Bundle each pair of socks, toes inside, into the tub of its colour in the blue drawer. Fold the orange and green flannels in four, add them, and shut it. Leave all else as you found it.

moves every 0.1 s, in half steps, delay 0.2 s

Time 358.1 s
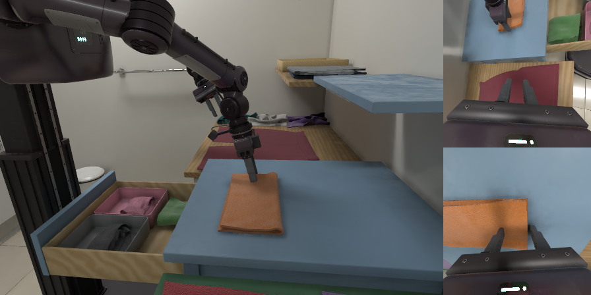C520 R523589434524596486514511598056e465485393 L498555506539579452414550511024e408470570

hold
R496500498498500500493
R496500496496500500500
R496500494494500502500
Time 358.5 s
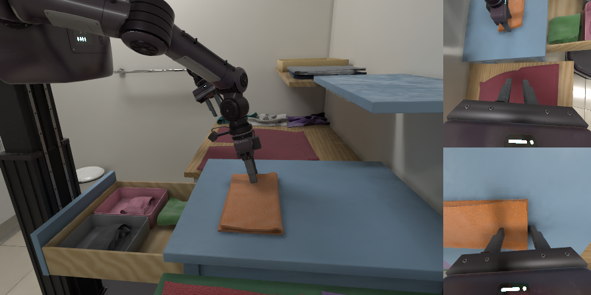C520 R523590434525596486514511598056e465486393 L497555506539579452414550511024e408470570

R496502492494500502500
R495500490494500500493e495514512
R495502488494500500500e495516510
R497502490496500500493e495512512
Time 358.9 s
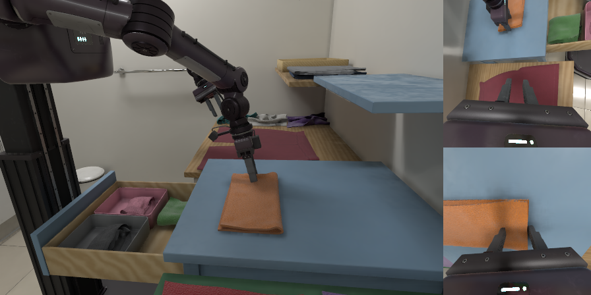C520 R523590434524596483514514598049e465486396 L498555507539579452414550511024e408470570

R497502488496500500500
R497500488498500500493
R497500490498500500500
R498498494498500500493
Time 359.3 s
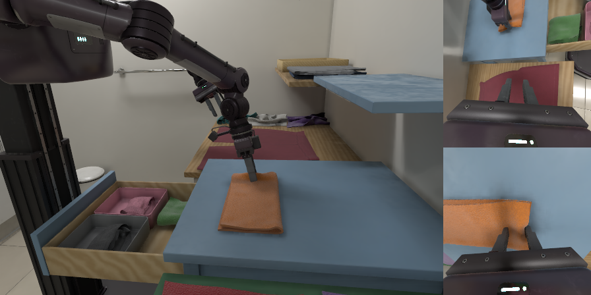C520 R523590433524595481513516598036e464488396 L498555507539579452414550511024e408470570

hold
R496498498500500500493
hold
R498498498500500500494
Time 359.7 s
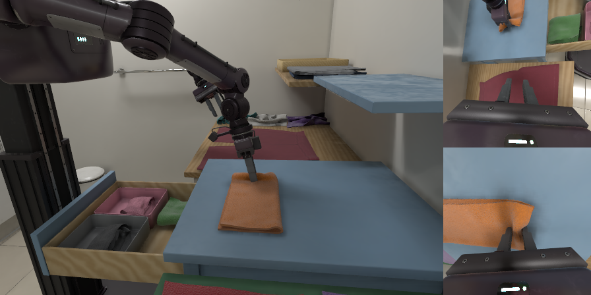C520 R523590432523595480513518598022e464488396 L498555506539579452414550512024e408470570

hold
R498500498500500500496
hold
R496502498
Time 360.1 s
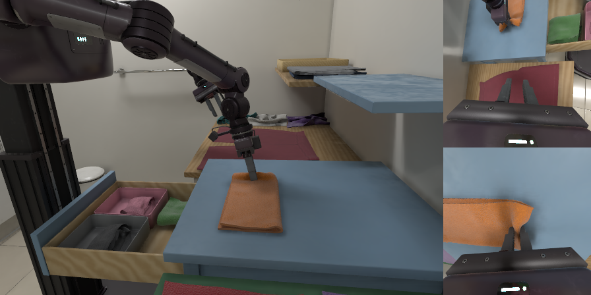C520 R523589432523595479513518597011e464488396 L498555506539579452414550511024e408470570

R496500498502500498500
R496494498504500498497
R496488494506500500500
R496478492508500500500
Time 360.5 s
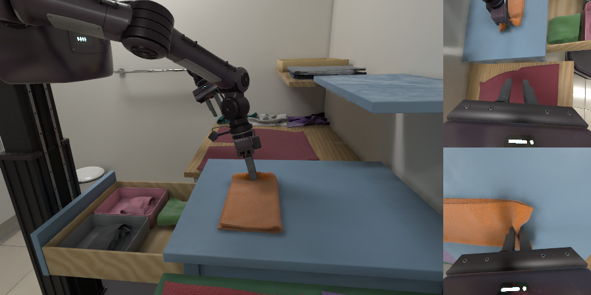C520 R523589432524595480513518598009e464488396 L498555507539579452414550511024e408470570

R497468490512500499497
R495466486514500499500
R495468480514500497500
R495470478514500497500
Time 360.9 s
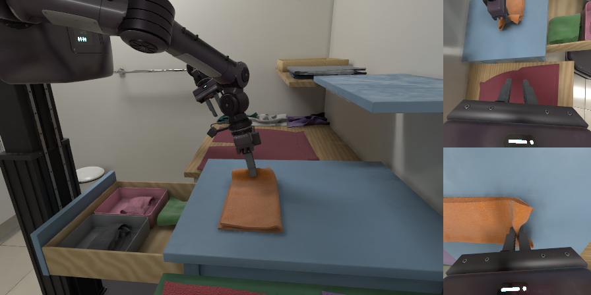C520 R522585430524596485513512598007e466484388 L498555506539579452414550511024e408470570

R495470474516500497500
R494474472516500499500
R494476470516500499500
R492478470516500497500
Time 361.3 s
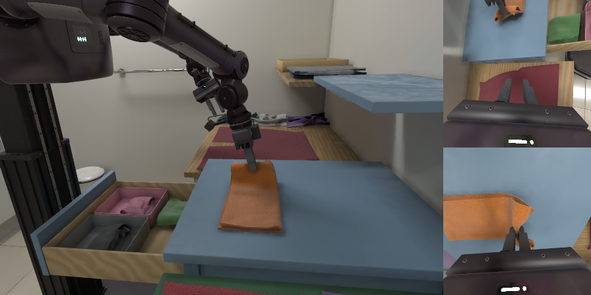C520 R522578426526596496514501599007e466480373 L498555506539579452414550511024e408470570

R492482468516500497500
R492484468518500497500
R494484468518500499500
R494484466516500499500
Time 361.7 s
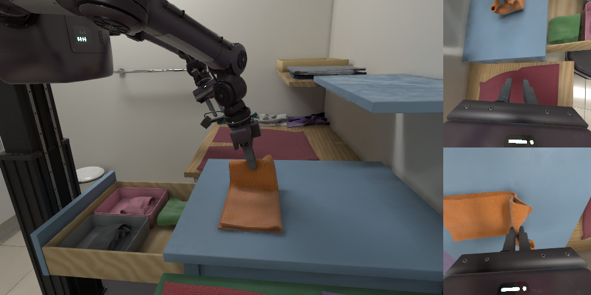C520 R521574419527596507514489599007e463478358 L498555506539579452414550511024e408470570

R492486466516500497500
R492490466518500497500
R492494466518500497500
R492496464520500497500
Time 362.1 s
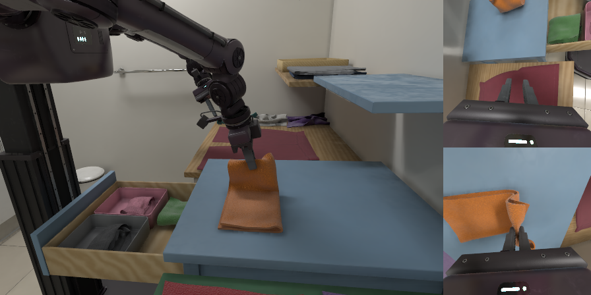C520 R520571412529594518513477596007e457477345 L498555506539579452414550511024e408470570

R492498464522500497500
R494498466524500497500
R494498466524500497500
R492500466524500497500
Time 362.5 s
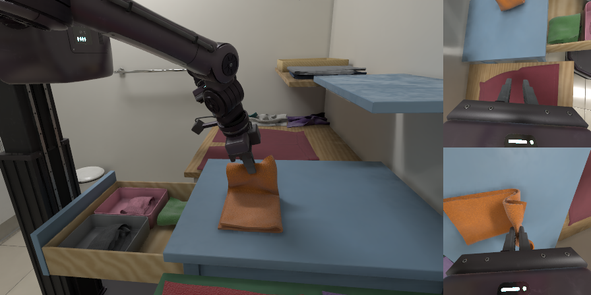C520 R518570405531590531513463592007e448478334 L498555506539579452414550511024e408470570

R492502466524500497500
R492508468526500497500
R494510468526500497500
R496512468526500497500
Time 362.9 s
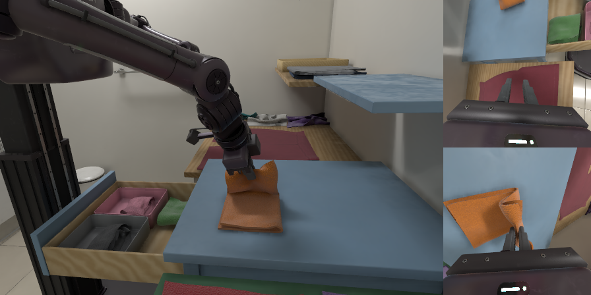C520 R517570398533582547512448584007e438481325 L498555506539579452414550511024e408470570

R494514470524500497500
R492516470522500497500
R494518472522500497500
R495522476522500497500
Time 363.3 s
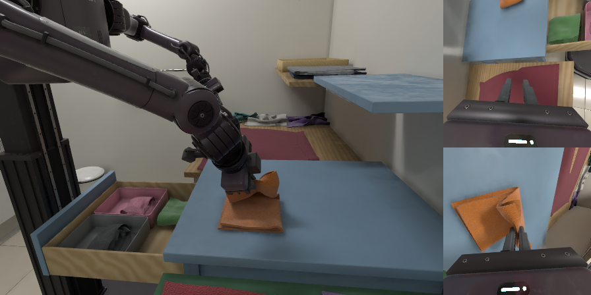C520 R517573391535571561510433573007e432485322 L498555506539579452414550511024e408470570

R495524478520500497500
R495526482516500497500
R497524486512500497500
R498518492508500498500
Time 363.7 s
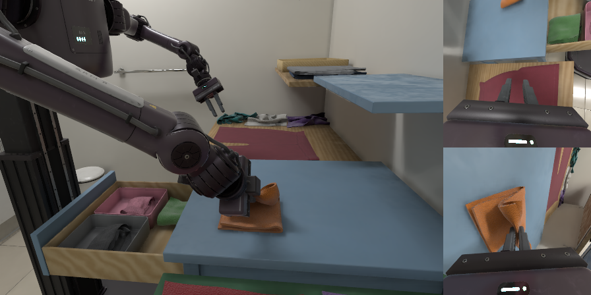C520 R516578386536561571509422562007e429490321 L498555506539579452414550511024e408470570

R498510496
R496504496502500500500
R498500498
hold
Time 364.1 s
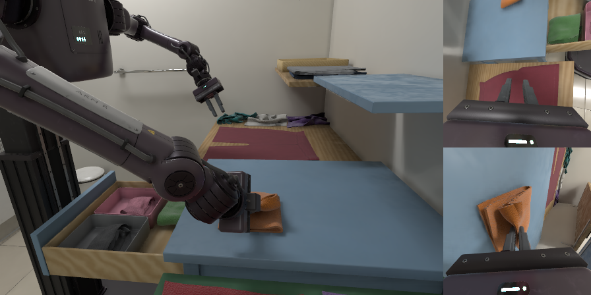C520 R515583383536556575508418557007e429494323 L498555506539579452414550512024e408470570

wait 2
R498498500500500500540
R498498500500500500540
R496496500502500500540
R496496500502500500540
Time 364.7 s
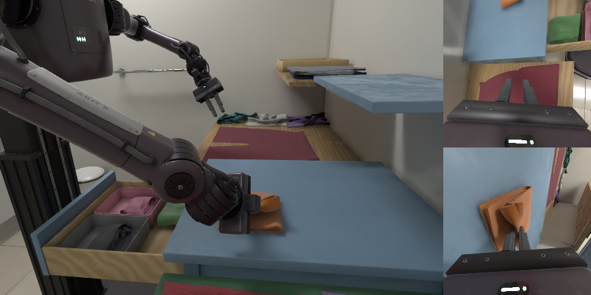C520 R515583383536556575508418557007e429494323 L498555506539579452414550511024e408470570

R498498498500500500537
hold
hold
hold
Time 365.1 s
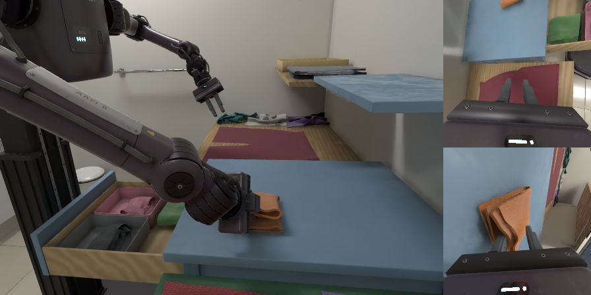C520 R515583383536556575508418557044e429494323 L498555506539579452414550511024e408470570

hold
R496500498
R494498498
R494496496
R492494496
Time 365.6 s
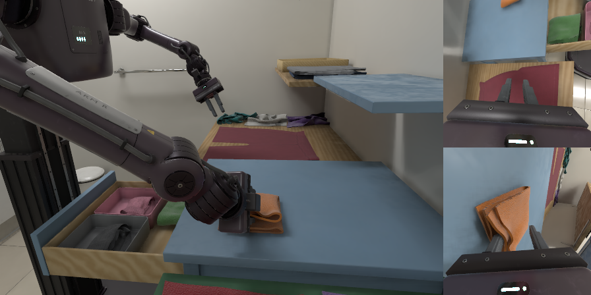C520 R515582383536556575508418557052e429494323 L498555506539579452414550511024e408470570

R494492494
R496490494
R496490492
R495490490
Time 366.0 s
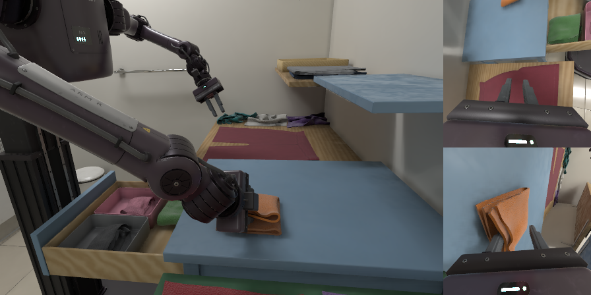C520 R514581382536556575508418557052e428493322 L498555506539579452414550512024e408470570

R495490486
R495490482
R495492476
R494492470
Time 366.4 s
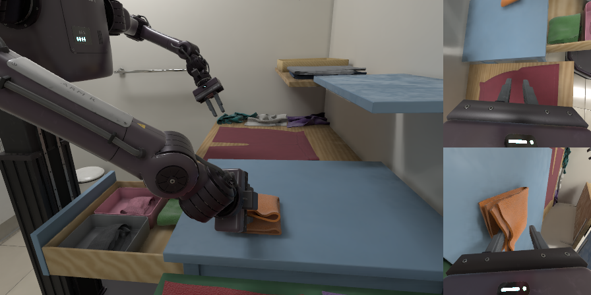C520 R514579380536556575508418557052e426491321 L498555506539579452414550511024e408470570

R494490464e498488494
R494490458e498486494
R494488462
R492486472496500500500
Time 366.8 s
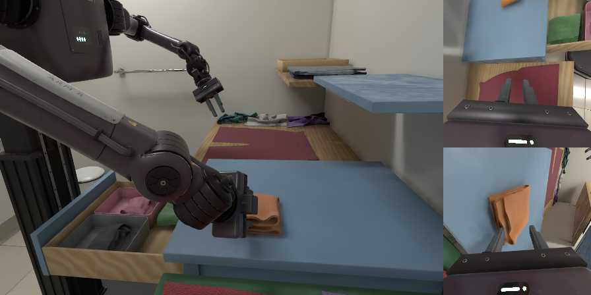C520 R513577373536556575508418557052e425489319 L498555506539579452414550512024e408470570

R495482484486500501500
R496478492476500503500
R496472496470500504500
R496468498470500504500
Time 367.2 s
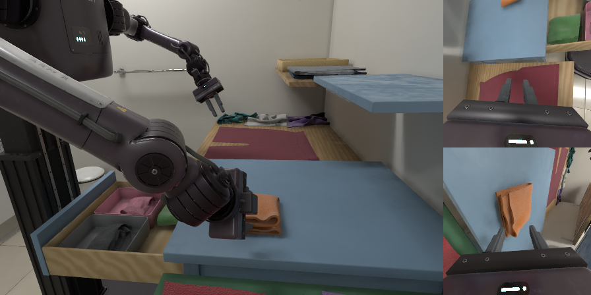C520 R512574367536561570508423563052e423485317 L498555506539579452414550512024e408470570

R496472496476500503500
R496478498484500503500
R496488498492500502500
hold
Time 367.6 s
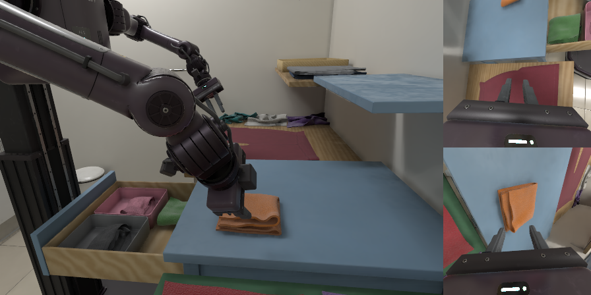C520 R511568367534575557510437577052e422478315 L498555506539579452414550511024e408470570

R498498500
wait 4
R500500502
hold
hold
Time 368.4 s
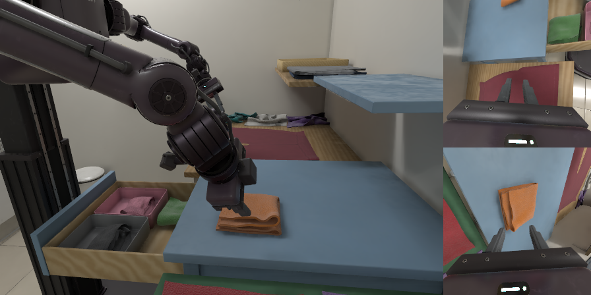C520 R511567367534576555511438578052e422477315 L498555506539579452414550512024e408470570

hold
R498498504496500500506
R501498512490500501500
R503500524482500501500
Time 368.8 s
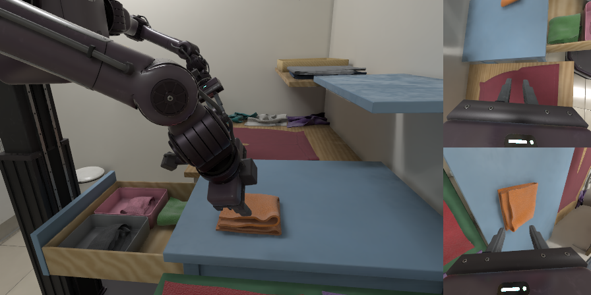C520 R512567367534576555511438578052e422477315 L498555506539579452414550511024e408470570

R504502534476500503500
R504502540472500504500
R506502540470500504500
R506500540470500504500
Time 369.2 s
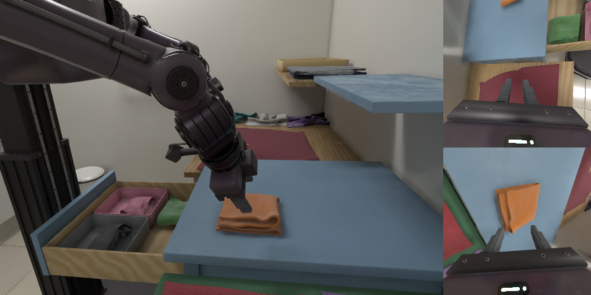C520 R512568372532583546512449585058e426476317 L497555506539579452414550511024e408470570

R504500540470500504500e562482541
R504502538470500504500e565486548
R504504538470500506500e565492554 Le500504498
R504508540472500506500
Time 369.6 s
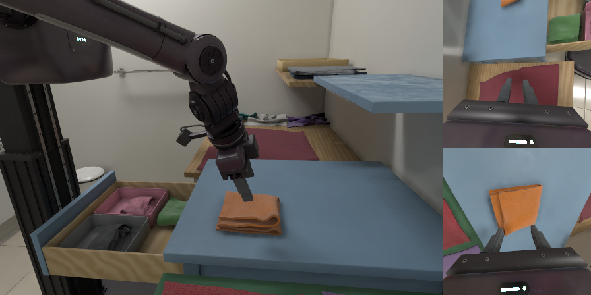C520 R514568381530592526513469594058e437473323 L498555506539579452414550512024e408470570

R506510540470500504500
R506516540470500504500
R504520540470500504500
R504520538472500504500
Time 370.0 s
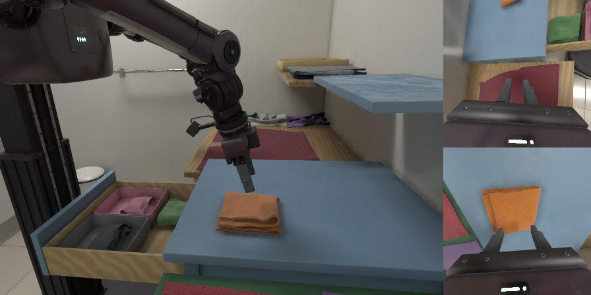C520 R516570390527596504513492599058e451472337 L498555506539579452414550511024e407471570

R504520536474500503500
R501516526480500501500
R499510516488500501500
hold
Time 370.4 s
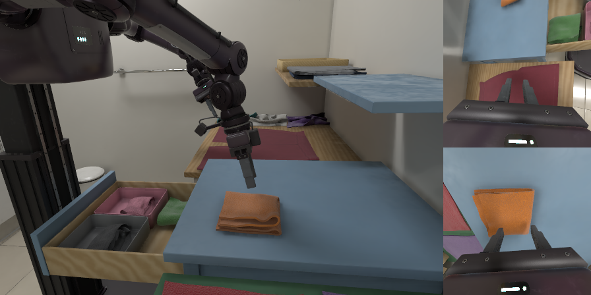C520 R518575399524596484513513598058e462475356 L498555507539579452414550511024e407471570

R498500500
hold
R498498500500500500500
hold
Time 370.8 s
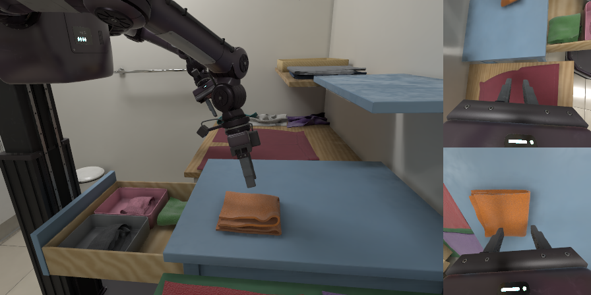C520 R518577401523595479513519597058e464476362 L498555506539579452414550511024e407471570

hold
R498502498500502500500
R496508496
R496516496502504500500
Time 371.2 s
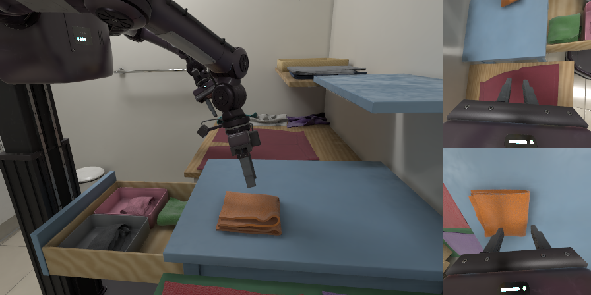C520 R518576401523595478513519597058e464476362 L498555507539579452414550511024e407471570

R496522496502506498500
R496524496502508498500
R496524498504508500500
R496522498
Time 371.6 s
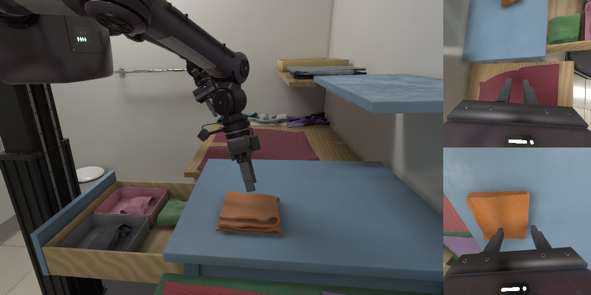C520 R517580401523595478516518597058e464478363 L498555506539579452414550511024e407471570

R498518498
R498516498
R496518498
R498516498
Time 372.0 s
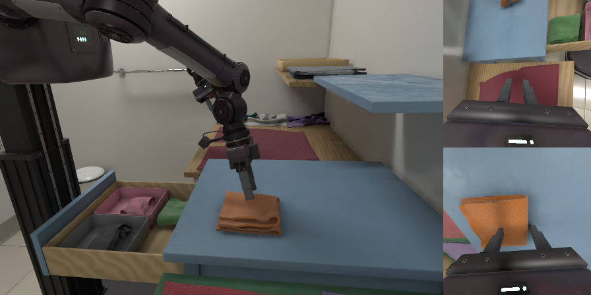C520 R517585401522595479520517597058e464481363 L498555506539579452414550511024e407471570

R498512498
R498506498
R498504498
hold
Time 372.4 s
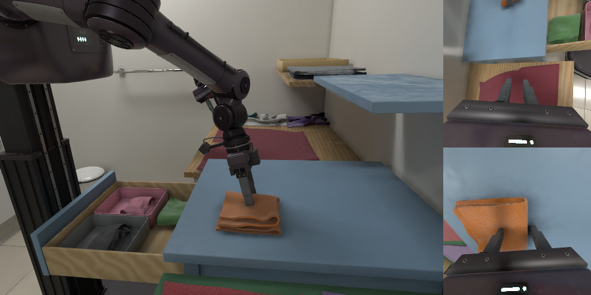C520 R517589400522595479520517597058e464483364 L498555506539579452414550511024e407471570

hold
hold
R498502496498500500494
R496502496494500500500
R496502494490502501500
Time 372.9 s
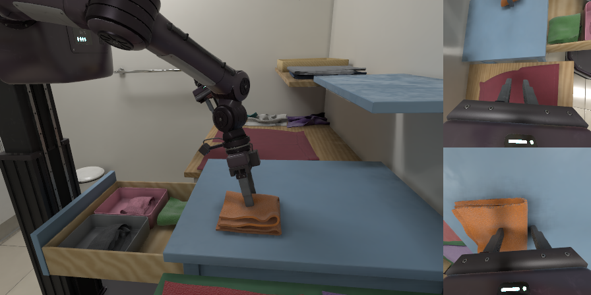C520 R517589400522595479520517597059e464484365 L498555506539579452414550511024e407471570

R496502492488500503500
R497504490486500503494
R497504488486500503500
R495504486486500503494
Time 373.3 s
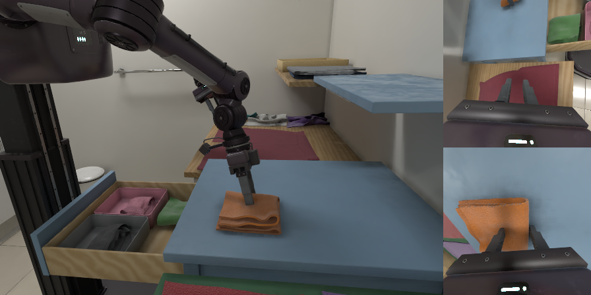C520 R517589400521594473520523595053e465484369 L497555507539579452414550511024e407471570

R495506484484500503500
R495504484486500503494
R495504482488502503500
R497504484490502503494 L498498496
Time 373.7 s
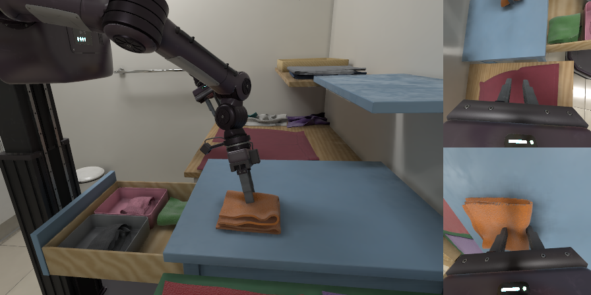C520 R517588400520591464519532593041e466485375 L497555507539579452414550511024e408471570

R497504484492500502500
R497502490496500500494
hold
R498500496498500500494
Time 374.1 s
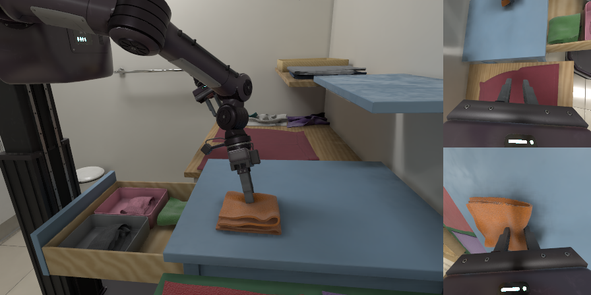C520 R517588399518590459519538591031e466486379 L497555507539579452414550511024e408471570

hold
R498500498500500500494
hold
R500498496500500498494
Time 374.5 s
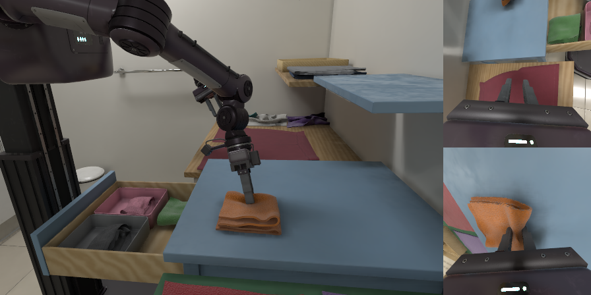C520 R517589398517589458519539590020e466486380 L498555506539579452414550512024e408471570

R500492496502498498500
R500484494
R500474492504498500500
R498466492506498500495
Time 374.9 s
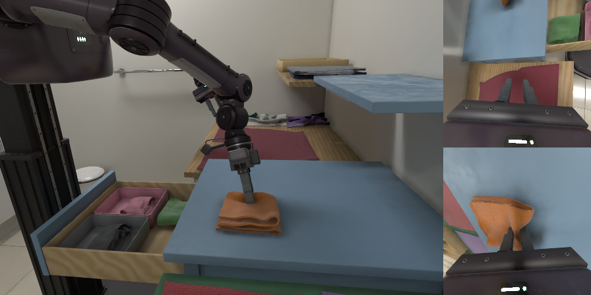C520 R517588397518589458519539590015e466485378 L497555506539579452414550511024e408471570

R495464490506498498500
R496462492504496498504e503470480
R496460492504496500500
R496458494506498500500e501462482
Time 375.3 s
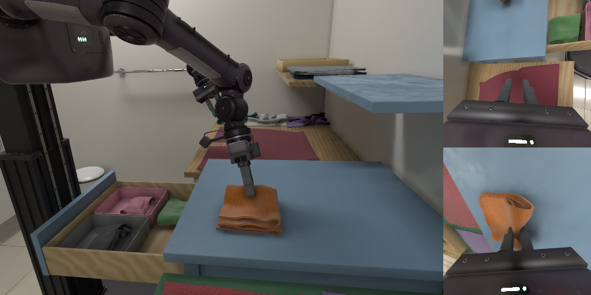C520 R517581395519590461517536592014e466481372 L498555506539579452414550511024e407471570

R494454494506498500500e499458480
R492448494506498500500e499452478
R492446492506498500500e495448480
R490446493506498500500e493450480
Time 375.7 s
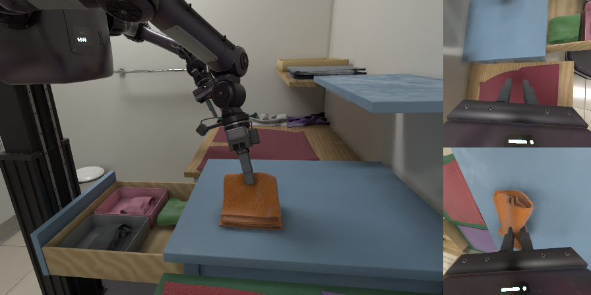C520 R516572394521591464515533593013e466472367 L498555506539579452414550511024e407471570

R488446495506498500500
R484452495506498500500
R482460495506498500500e489466481
R478468497506498500500e489462487
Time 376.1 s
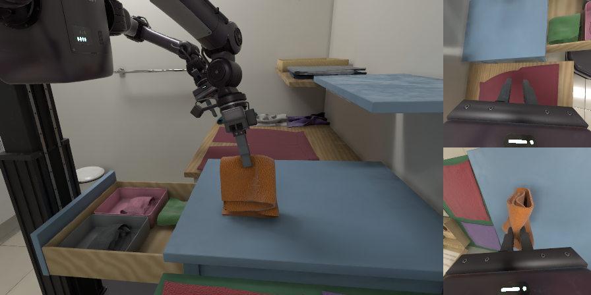C520 R514560393522592468514529595013e464461361 L497555506539579452414550511024e407471570

R468476502506496500500e489472485
R452480507504496500500
R441482513504496500500e489476489
R433482516504496500500e488464493
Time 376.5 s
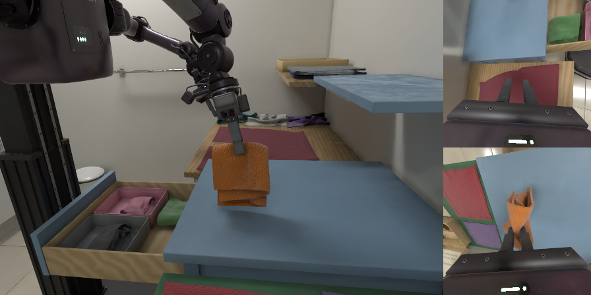C520 R510553393523593472512525596013e461453356 L498555506539579452414550511024e407471570

R429486516504496500500e490474493
R431490516504496500500e491488488
R435494514504496500500e492480494
R437498514504494500500e494474506
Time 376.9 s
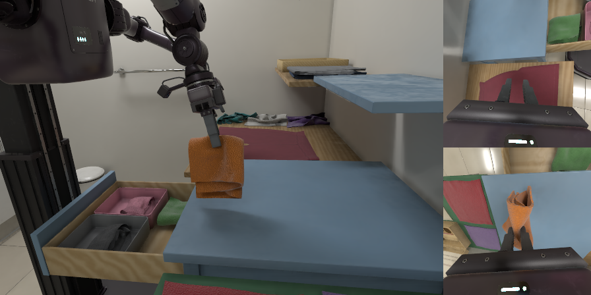C520 R496550397524594475510523597013e459447354 L497555506539579452414550511024e407471570

R439502513504492500500e496484506
R441506511504492498500e500498504
R441508511502490498500
R441510511502490500500
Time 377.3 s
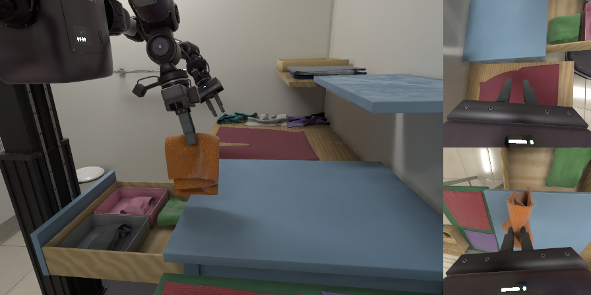C520 R482549400526594479505520598013e457443354 L498555506539579452414550512024e407471570

R443512511504490500500
R448514509504490498500
R452514505502490498500
R458514500502490498500
